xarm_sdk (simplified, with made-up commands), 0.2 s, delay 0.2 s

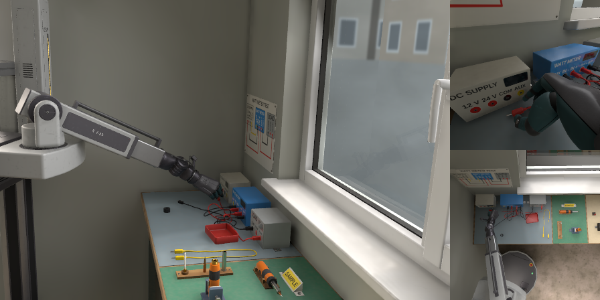R 629 417 34, 25 61 -75, 93 -38 0, 16, tips 15 23 122, 15 72 123, 6 36 87, -8 31 78, -19 32 70. Base. Camera 857 -1565 678, -10 97 -22, 99 11 4
arm.set_servo_cartesian([629.4, 416.6, 34.0, 179.7, -41.5, 67.9])
arm.set_gripper_position(147)
arm.move_thumb(14.7, 22.9, 121.7)
arm.move_index(15.2, 71.6, 123.2)
arm.move_middle(6.3, 36.3, 86.7)
arm.move_ring(-8.5, 31.4, 78.0)
arm.move_little(-18.6, 32.2, 70.2)
base.move(0.0, 0.0, 0.0)

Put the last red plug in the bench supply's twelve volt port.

arm.set_servo_cartesian([634.7, 426.8, 13.3, 179.7, -41.5, 67.8])
arm.set_gripper_position(150)
arm.move_thumb(14.8, 22.6, 121.7)
arm.move_index(15.2, 71.9, 123.0)
arm.move_middle(6.3, 36.4, 86.9)
arm.move_ring(-8.8, 30.6, 77.3)
arm.move_little(-18.1, 32.5, 69.9)
